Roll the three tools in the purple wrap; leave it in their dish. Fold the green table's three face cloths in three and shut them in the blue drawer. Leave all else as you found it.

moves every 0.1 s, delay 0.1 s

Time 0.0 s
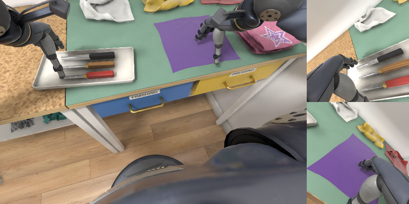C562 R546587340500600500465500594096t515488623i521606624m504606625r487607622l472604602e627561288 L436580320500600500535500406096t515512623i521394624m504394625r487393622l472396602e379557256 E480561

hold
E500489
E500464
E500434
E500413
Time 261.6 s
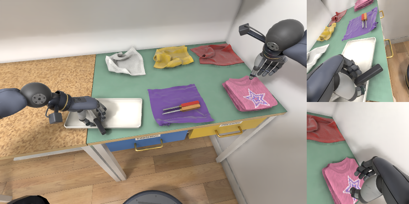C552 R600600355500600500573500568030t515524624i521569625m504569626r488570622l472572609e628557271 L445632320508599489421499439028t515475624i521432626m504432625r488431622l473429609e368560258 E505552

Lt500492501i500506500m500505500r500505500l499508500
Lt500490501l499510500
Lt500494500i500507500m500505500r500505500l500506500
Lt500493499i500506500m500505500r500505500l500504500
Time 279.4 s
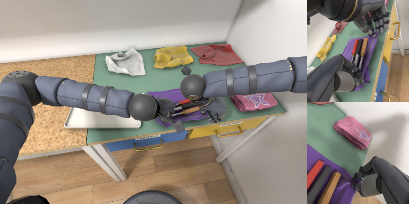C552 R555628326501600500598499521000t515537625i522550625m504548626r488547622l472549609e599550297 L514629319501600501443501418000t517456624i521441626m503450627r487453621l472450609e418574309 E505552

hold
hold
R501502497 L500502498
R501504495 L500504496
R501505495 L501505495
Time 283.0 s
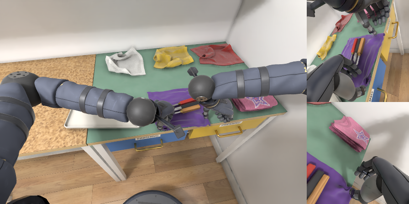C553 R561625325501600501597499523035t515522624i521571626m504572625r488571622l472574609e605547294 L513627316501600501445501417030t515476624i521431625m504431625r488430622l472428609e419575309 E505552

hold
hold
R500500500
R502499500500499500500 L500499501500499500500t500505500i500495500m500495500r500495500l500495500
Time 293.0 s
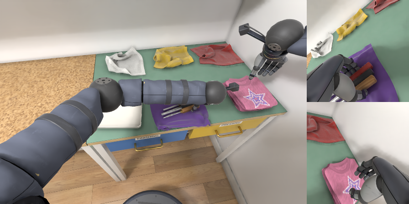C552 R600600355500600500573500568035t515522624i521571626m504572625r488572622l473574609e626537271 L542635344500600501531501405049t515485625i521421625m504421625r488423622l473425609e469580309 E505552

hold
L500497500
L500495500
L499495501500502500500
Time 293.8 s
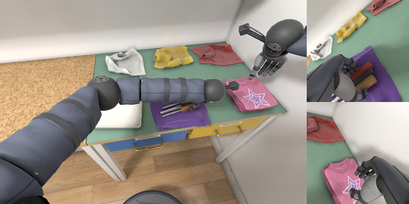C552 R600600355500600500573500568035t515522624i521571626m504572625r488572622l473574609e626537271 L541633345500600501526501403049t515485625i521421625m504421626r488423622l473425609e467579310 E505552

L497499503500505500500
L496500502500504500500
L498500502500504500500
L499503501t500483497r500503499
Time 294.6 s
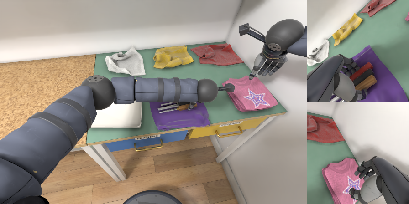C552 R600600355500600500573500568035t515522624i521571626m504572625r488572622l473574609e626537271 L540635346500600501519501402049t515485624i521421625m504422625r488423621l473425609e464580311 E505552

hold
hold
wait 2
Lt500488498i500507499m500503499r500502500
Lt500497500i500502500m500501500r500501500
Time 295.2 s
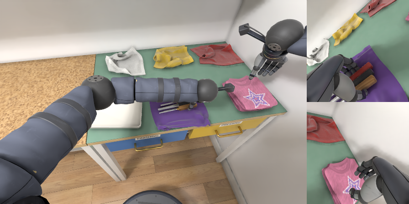C552 R600600355500600500573500568035t515522624i521571626m504572625r488572622l473574609e626537271 L540635346500600501519501402049t515485624i521421625m504422625r488423621l473425609e464580311 E505552

Lt500501500i500499500m500499500r500499500l500499500
Lt500502500i500497500m500497500r500497500l500497500
Lt500503500i500496500m500496500r500496500l500496500
Lt500503500i500496500m500496500r500496500l500496500
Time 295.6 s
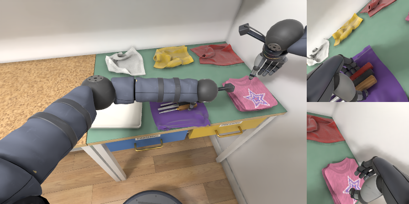C552 R600600355500600500573500568035t515522624i521571626m504572625r488572622l473574609e626537271 L540635346500600501519501402054t515488624i521418625m504419625r488421621l473423609e464580311 E505552

Lt500503500i500499500r500497500l500495500
Lt500501500m500499500r500498500l500494500
hold
Lr500499500l500497500
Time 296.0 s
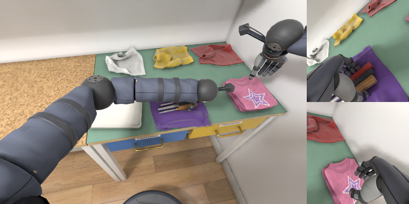C552 R600600355500600500573500568035t515522624i521571626m504572625r488572622l473574609e626537271 L540635346500600501519501402059t515490625i521416626m504416625r488417621l473416609e464580311 E505552

hold
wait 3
R497499502t500495500i500506499m500505500r500506500l500506500 L500489500500501500500
R493499504501502500500t500492500i500508499m500508500r500508500l500508500 L499479500500503500500e496487505
R490499505501503499500 L498479500500504500500e494484506
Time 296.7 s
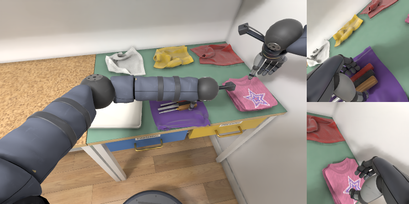C552 R599600356500600500574500568040t515519624i521575625m504575625r488575622l472577610e625537271 L540631346500600501518501402059t515490625i521416626m504416625r488416621l473414609e464579311 E505552

R489500505500504499500i500503500 L497484501500506500500e492488505
R488501505500505500500 L496487502500511500500e486494504
R486502506500506500500 L493489503500515500500e480493505
R485503506500506500500 L490491503500516500500
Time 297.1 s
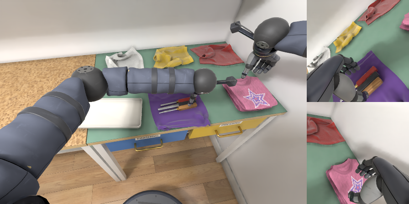C552 R595600358501600501578499562050t515514624i521579625m504580625r488579622l472581609e622536276 L538625347500600501504501400059t515490625i521416626m504416625r488416621l473414609e459574313 E505552

R483504506500506500500 L487492504500516500500
R482505506500506500500 L485493505500517500500
R481506507500506500500 L483494506500517500500
R480507506500506500500 L482494507500516500500
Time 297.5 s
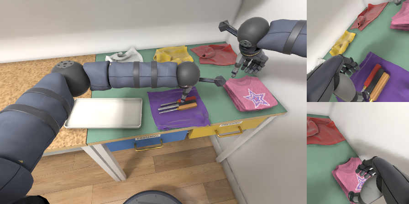C552 R586602361501600501584499554050t515514624i521579625m504580625r488579622l472581609e613537285 L532621349500600501476501403059t515490625i521416626m504416625r488416621l473414609e444571315 E505552

R479507506500506500500 L482495507499516500500
R480507506500506500500 L483496507499517500500
R480508506500506500500 L483497507500517500500
R480508505500506500500e480501514 L483498507500516500500
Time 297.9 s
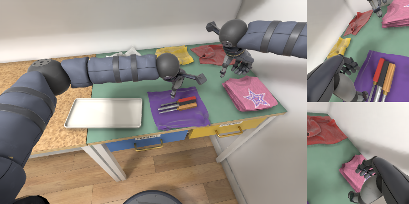C552 R577606364501600500589499546050t515514624i521579625m504580625r488579622l472581609e605538292 L524619352500600501453501412059t515490625i521416626m504416625r488416621l473414609e432569314 E505552

R480508504500505500500 L484499506500516499500
R480508504500505500500 L486500505500516499500e480495496
R480509504500506500500 L487502505500516500500
R481510504500506500500 L487502506500517501500
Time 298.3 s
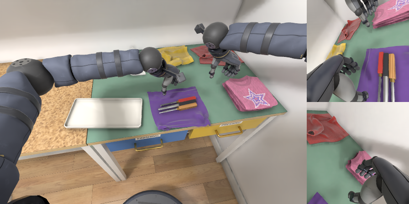C552 R570609365501600500592499539050t515514624i521579625m504580625r488579622l472581609e599539296 L519619354501600501435501424059t515490625i521416626m504416625r488416621l473414609e425568313 E505552

R480512504500505500500 L487503506500517500500
R479512504501505500500 L487503506500516500500
R479513503500506500500 L487505506500516500500
R479514503500506500500 L488506505500517500500
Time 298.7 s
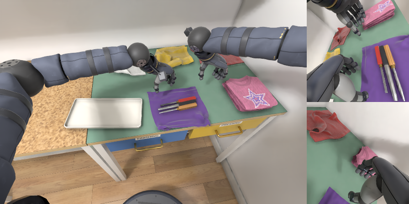C552 R560615367501600500595499530050t515514624i521579625m504580625r488579622l472581609e587544302 L512621357501600501416501445059t515490625i521416626m504416625r488416621l473414609e419568311 E505552

R479515503500505500500 L487507506500517500500
R479515502500505500500 L487507506500517500500
R478516502500505500500 L488508506500517500500
R478516502500505500500 L488509505500517500500
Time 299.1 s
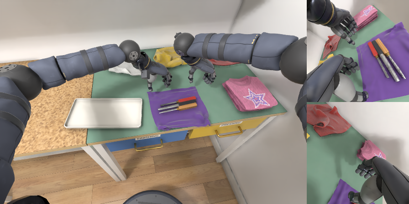C552 R550622368501600500597499522050t515514624i521579625m504580625r488579622l472581609e577550306 L507624360501600500405501468059t515490625i521416626m504416625r488416621l473414609e417571309 E505552

R480516501500505500500 L489509505500515500500
R488510501 L494506503500510500500
R496503500501501500500 L498502501
hold
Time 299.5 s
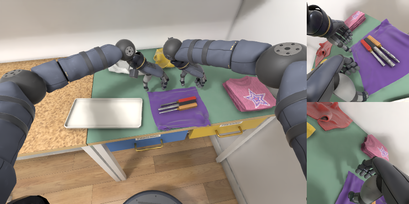C553 R544626368501600500598499518050t515514624i521579625m504580625r488579622l472581609e570553307 L504627361502600500401502483059t515490625i521416626m504416625r488416621l473414609e419574309 E505552

hold
hold
hold
R499508501 L504508500500501500500t500498500r500504500l500504500
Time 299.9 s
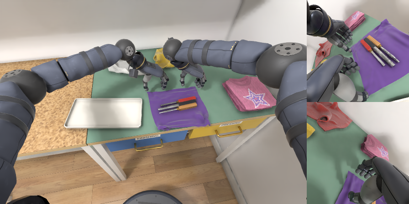C553 R544626368501600501598499518050t515514624i521579625m504580625r488579622l472581609e570553307 L504627361501600500401501483059t515490625i521416626m504416625r488416621l473414609e418574309 E505552

R498516501500499500500 L508516500500502500500t500493500i500503500m500502500e509505502
R498518500 L507517500500502500500t500497500m500504500l500501500
R499514500500499500500 L504513501500502500500t500496500m500502500l500501500
R499510500 L501510500t500490499i500506500m500504500
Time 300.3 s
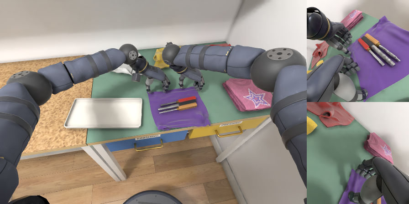C553 R544633369501600500598499519050t515514624i521579625m504580625r488579622l472581609e569557307 L506633361501600500401501486052t515486625i521419626m504419626r488420621l473417609e422576309 E505552

R499508500 L500508499t500498500i500502500m500501500
R500506500 L500506499t500503500m500501500
R500504500 L501504500i500498500
R500502500
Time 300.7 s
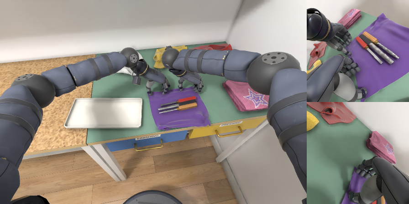C552 R544635369501600500598499519050t515514624i521579625m504580625r488579622l472581609e568559307 L506635361502600500401501486048t516484624i521421626m504421626r488420621l473418609e422578310 E505552

Lt499503500
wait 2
Lt499503500
Rt500506500i500495500m500495500r500495500l500496500 Lt500496500i500505500m500505500r500505500l499503500
hold
Ri500495500m500495500r500495500l500496500 Lt500495500i500505500m500505500r500505500l500504500
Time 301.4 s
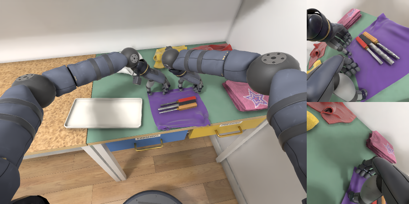C552 R544635369501600500598499519048t515515624i521578625m504579625r488578622l472580609e568559307 L506635361501600500401501486048t515485624i521422626m504422625r488421621l473419610e422578310 E505552

Rt500505500i500496500m500495500r500495500l500496500 Lt500496500i500506500m500505500r500505500l500504500
Ri500496500m500495500r500495500l500496500 Lt500496500i500506500m500505500r500505500l500504500
Rt500504500i500496500m500495500r500495500l500496500 Lt500496500i500506500m500505500r500505500l500504500
Rt500505500i500496500m500495500r500495500l500496500 Lt500496500i500506500m500506500r500505500l500504500
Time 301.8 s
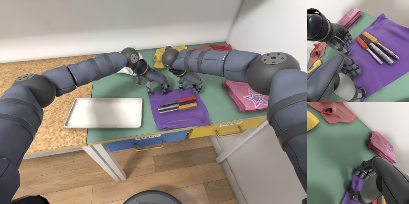C552 R543635369501600500598499519038t515518624i521572625m504571625r488571622l472575609e568559307 L506635362501600500401501486037t515481624i521430626m504428626r488429621l472424609e423578310 E505552

Rt500505500i500496500m500495500r500495500l500495500 Lt500496500i500506500m500506500r500505500l500504500
Rt500506500i500496500m500495500r500495500l500495500 Lt500495500i500506500m500506500r500505500l500504500
Rt500506500i500496500m500495500r500495500l500495500 Lt500495500i500506500m500506500r500505500l500505500
Rt500507500i500496500m500495500r500495500l500494500 L499502500t500495500i500506499m500506499r500505500l500505500
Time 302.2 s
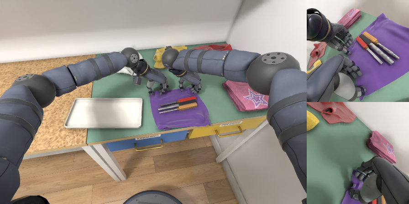C552 R543635369501600500598499519030t515520625i521567625m504565625r488565622l472569609e568559307 L506635362501600500401501486026t515476624i521437626m504434626r488435621l473429609e423578310 E505552

Rt500503499i500496500m500495500r500495500l500494500 Lt500495500i500506500m500507499r500505500l500506500
Rt500503499i500496500m500495500r500495500l500494500 Lt500495500i500505500m500502499r500505500l500506500
Ri500496500m500495500r500495500l500494500 Lt500495500i500505500r500505500l500506500
Ri500496500m500494500r500495500l501494500 Lt500495500i500506500r500505500l500506500
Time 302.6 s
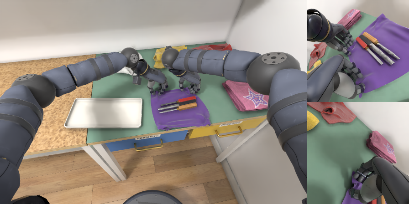C552 R543635369501600500598499519024t515521625i521561625m504558626r488558622l472561610e568559307 L507635361502600500401502486014t515470624i521445626m504436626r488442622l473438610e422578310 E505552

Ri500496500m500494500r500495500l501494500 Lt500495500i500506499r500505500l500506500
Ri500495500m500494500r500495500l500494500 Lt500495500i500507498r500505500l500506500
Ri500495500m500494500r500494500l500494500 Lt500494500r500505500l500506500
Ri500495500m500495500r500495500l500495500 Lt500494500r500505500l500506500
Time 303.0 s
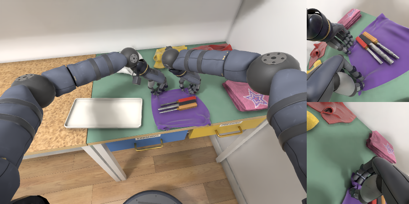C552 R544635369501600500598499519015t515523624i521555625m504551626r488551622l472553610e568559307 L506635361502600500401501486004t515465625i521455624m504437625r488448622l472445610e422578310 E505552

Ri500495500 Lt500493500r500504500l500505499
Ri500495500 Lt500491499
Ri500495499 Lt500490499
Rt501511499m500498499 Lt501491498i500501500m500501500r500498500l500498500
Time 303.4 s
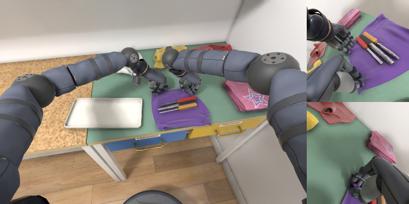C552 R544635369501600500598499519009t515523624i521550625m504547625r488547622l472549610e568559308 L506635362501600500401501486002t514462626i521453624m504437625r488453622l472451609e422577310 E505552

Rt501519496i499494497m501496498 Lt502485495i499505498m500503499r500499500l500499500
Rt502524493i499491496m501495497 Lt503477492i499509496m500507498r500501500
Lt504475491i498513495m500507498r500501500l500501500
Lt505479492
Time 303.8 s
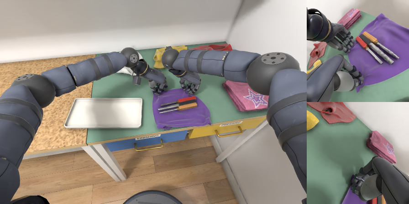C552 R543636369501600500598499519000t515533623i521546624m504545624r488547622l472549610e568559307 L506635361501600500401501486000t512454624i522451625m504441624r488453622l473450609e422578310 E505552

hold
Rt501518495
hold
Ri498491496
Rt501518494i498490496
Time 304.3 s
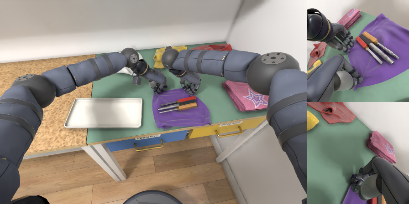C552 R543635369501600500598499519000t516534624i522547625m504546625r488547622l472549610e568559307 L506635361502600500401502486000t508454624i518452625m504442625r488453622l473451609e422578310 E505552

hold
hold
hold
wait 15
R501498499502500500500 L500498499502500501500
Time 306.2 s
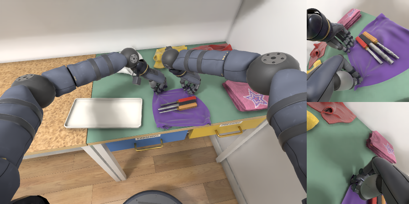C552 R543635369501600500598499519000t515534624i523545624m504546625r488547622l472549610e568559307 L506635361502600500401502486000t508454624i518452625m504442625r488453622l473451609e422578310 E505552

R500495498503500501500 L501495499504500501500
R500493498504500501500 L502493498504500501500
R500492497505500501500 L502492496504500501500
R501492496506500501500 L501492496506500501500
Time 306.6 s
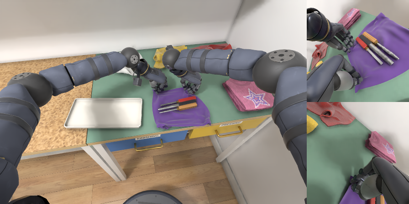C552 R544633368500600506598499519000t515534624i523545624m504546625r488547622l472549610e572557307 L507633360500600506401501486000t508454624i518452625m504443624r488453622l473451609e420576309 E505552

R501493495507500501500 L501491495508499501500
R502493493508500502500 L503491493508499502500
R502493492508500502500 L503492492508499502500t507495498i503502499m501500500r500496500l500498500
R502494492508500502500 L503492491509499502500t507496498i503501499l500496500e494490500
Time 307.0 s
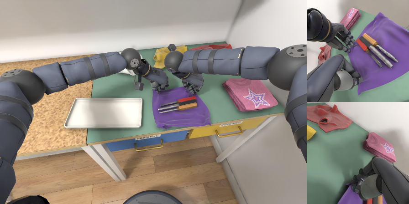C552 R544630366497598518598499519000t515534624i523545624m504546625r488547622l472549610e578553306 L507629358497598518401500485000t508454624i519452625m504442624r488452622l473450609e417573309 E505552

R502494492509500502500 L503492491509500501500t508482492i501508497m500503499e492489499
R502494491509500502500 L502494490509500501500t506489496i500504498m500502499e494493499
R502496490509500502500 L503495490509499502500t505498499i501498500m500499500
R502497490509500502500 L503495490510499502500t505499500
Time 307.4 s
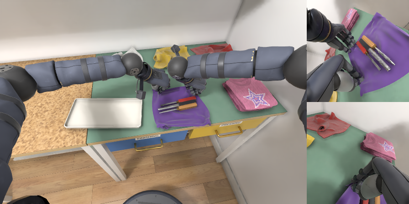C552 R545627362494595531598500519000t515534624i523545624m504546625r488547622l472549610e585551304 L509627355494595531401499484000t510455623i521453624m504442624r488449622l473447609e414569308 E505552

R502497491509500502500 L503496489510499502500
R503496491510500502500 L503497489509499502500t504498499
R502497491509500502500 L503497490509500501500i501498501
R502499494505500501500 L502498493506500501500
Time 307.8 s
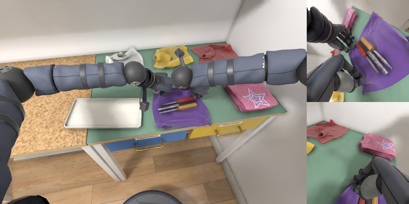C552 R546626359491589544598500519000t515534624i523545624m504546625r488547622l472549610e589550302 L510625351492589545401499483000t511456623i521453625m504442624r488449622l473447609e413571308 E505552

R501500498502500500500
L500500500500500500500i500499500
hold
L500500500i501499500
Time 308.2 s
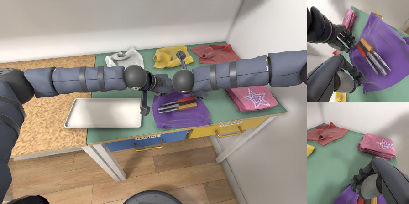C553 R546626358491588546598500519000t515534624i523545624m504546625r488547622l472549610e590550302 L510625350491588546402499482000t511455623i522452625m504442624r488449622l473447609e413571307 E505552

L500500504496500499500t502502500i502494501m500498500r500497500l499497501
L500501510491501499500t502513502i502485503m499492501r500492500l498491501
L500501514488501498500t502523501i501475502m499487501r500481501l499483501
L500502514488501498500t502522500i500480500m500488500r500485500l501482500
